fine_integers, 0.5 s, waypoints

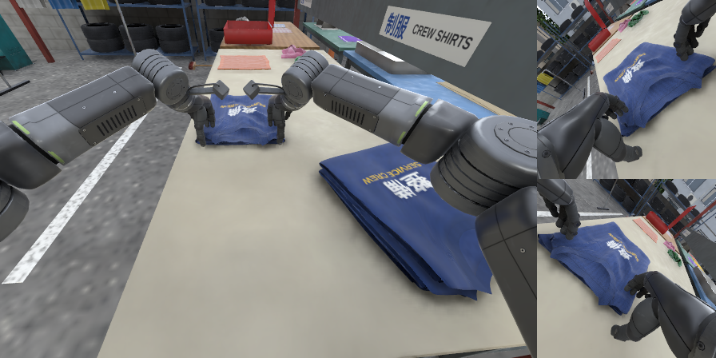R 779 -81 854, 11 2 -99, 98 15 11, 69, tips 15 5 124, 21 89 126, 4 89 125, -13 90 122, -28 91 109. L 780 115 854, 11 -2 -99, -98 14 -11, 69, tips 15 -4 124, 21 -89 125, 4 -89 125, -12 -89 122, -27 -89 109. Base. Head -5 25. Camera 245 -7 1164, 73 -8 -68, -8 -100 3
77870,-8142,85426,19996,23232,1323,6933,1535,461,12416,2116,8908,12555,433,8879,12490,-1285,8954,12159,-2773,9103,10861,77976,11547,85353,-20044,23200,-1309,6946,1527,-438,12439,2074,-8890,12516,385,-8878,12534,-1222,-8920,12183,-2710,-8942,10910,0,0,0,-857,4373

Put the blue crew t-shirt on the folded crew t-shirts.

80292,-7793,85410,19656,23454,1398,6953,1539,469,12418,2162,8921,12534,433,8918,12576,-1281,8959,12155,-2797,9086,10874,80405,11614,85438,-19667,23389,-1307,6971,1527,-451,12438,2060,-8919,12508,389,-8958,12502,-1219,-8937,12183,-2770,-9009,10915,-62,-4,-1,-843,4480
